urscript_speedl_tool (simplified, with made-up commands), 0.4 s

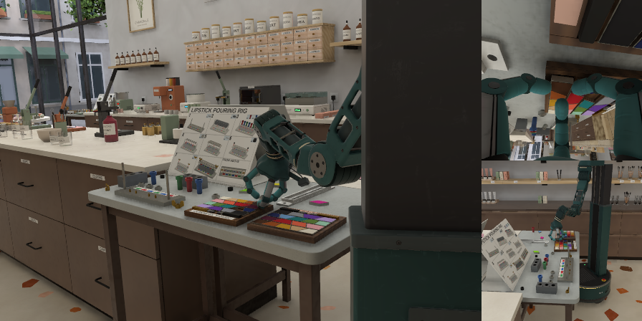R 35 335 1180, -38 90 22, -81 -22 -54, 24, tips 0 -24 137, 20 12 136, -11 7 132. Base. Camera 362, -1 18 98, 100 5 0

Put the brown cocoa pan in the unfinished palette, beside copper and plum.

speedl(in_tool([0.001, -0.001, 0.002, 0.00, 0.00, 0.00]), a=5)
rq_move(205)
set_thumb([0.000, -0.019, 0.007])
set_index([0.017, 0.016, 0.008])
set_middle([-0.007, 0.004, 0.000])
set_base([0.000, 0.000, 0.000])
